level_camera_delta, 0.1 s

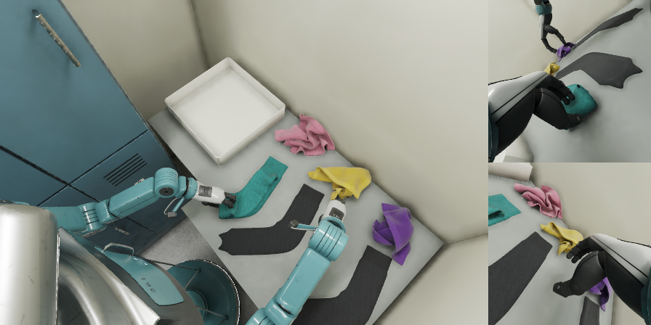R 191 841 201, 0 100 0, 58 0 82, 60, tips 15 9 124, 21 84 125, 4 84 125. L -135 908 274, 22 97 -1, -97 22 4, 33, tips 15 -23 124, 21 -71 125, 4 -71 125. Base. Camera 1744, -6 90 43, 100 7 0

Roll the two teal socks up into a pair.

R500500500500500500499t500500500i500500500m500501500 L500509500500500497501t500500500i500500500 B500500500
